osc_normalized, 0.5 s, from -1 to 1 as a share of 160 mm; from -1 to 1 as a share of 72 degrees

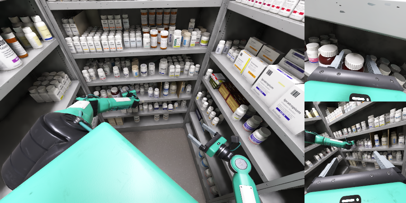R 515 80 242, 23 97 -7, 96 -24 -15, 110. L 592 753 114, 39 92 -9, 92 -39 -1, 66. Camera 115 53 809, 53 44 -73, 64 -77 0

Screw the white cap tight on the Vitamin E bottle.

[0.002, -0.002, -0.001, 0.000, 0.000, 0.000, -1.00, 0.003, 0.003, 0.002, -0.003, -0.002, 0.265, 0.28]
